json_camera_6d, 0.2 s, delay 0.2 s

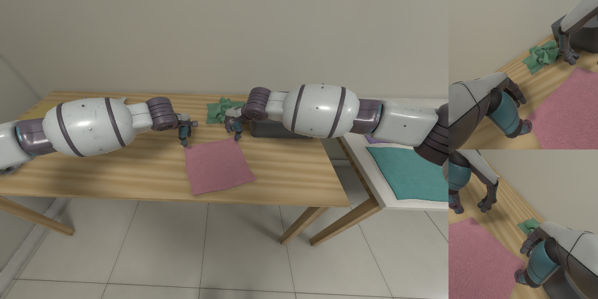R 41 -75 775, 0 65 76, -43 -69 58, 42, tips 21 26 153, 30 89 155, 6 89 154. L -171 -50 757, 0 65 76, 0 76 -65, 42, tips 21 -27 153, 30 -89 155, 6 -90 154. Base. Head 0 49. Camera 1395, 0 -66 -75
{"right": {"position": [0.041, -0.075, 0.775], "rotation": [-0.902, 0.327, -0.283, -0.432, -0.689, 0.582], "gripper": 0.042, "thumb": [0.021, 0.026, 0.153], "index": [0.030, 0.089, 0.155], "middle": [0.006, 0.089, 0.154]}, "left": {"position": [-0.171, -0.050, 0.757], "rotation": [1.000, 0.000, 0.002, 0.001, 0.759, -0.651], "gripper": 0.042, "thumb": [0.021, -0.027, 0.153], "index": [0.030, -0.089, 0.155], "middle": [0.006, -0.090, 0.154]}, "base": [0.000, 0.000, 0.000], "head": [-0.001, 0.851]}

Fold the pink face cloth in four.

{"right": {"position": [0.037, -0.077, 0.820], "rotation": [-0.902, 0.324, -0.285, -0.432, -0.684, 0.588], "gripper": 0.042, "thumb": [0.021, 0.026, 0.154], "index": [0.030, 0.089, 0.155], "middle": [0.006, 0.089, 0.154]}, "left": {"position": [-0.170, -0.036, 0.789], "rotation": [0.994, -0.080, 0.078, 0.112, 0.746, -0.657], "gripper": 0.042, "thumb": [0.021, -0.027, 0.153], "index": [0.030, -0.089, 0.155], "middle": [0.006, -0.090, 0.154]}, "base": [0.000, 0.000, 0.000], "head": [-0.002, 0.851]}
